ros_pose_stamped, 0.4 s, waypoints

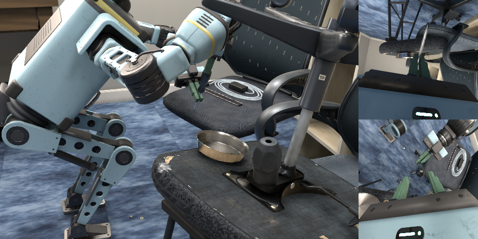R 421 -367 831, -3 51 -86, 46 77 44, 50. L 422 -279 677, 4 -87 -50, 100 5 0, 4. Camera -22 -1484 1227, 27 86 -44, 96 -29 1
right_pose: {position: {x: 0.4207, y: -0.3670, z: 0.8313}, orientation: {x: -0.226, y: -0.938, z: -0.251, w: 0.076}}
right_gripper: {position: 0.0504}
left_pose: {position: {x: 0.4223, y: -0.2785, z: 0.6769}, orientation: {x: 0.597, y: 0.627, z: -0.345, w: 0.363}}
left_gripper: {position: 0.0043}

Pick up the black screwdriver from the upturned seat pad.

right_pose: {position: {x: 0.4196, y: -0.3170, z: 0.7541}, orientation: {x: -0.226, y: -0.939, z: -0.249, w: 0.077}}
left_pose: {position: {x: 0.4225, y: -0.2783, z: 0.6772}, orientation: {x: 0.596, y: 0.626, z: -0.346, w: 0.364}}
left_gripper: {position: 0.0000}
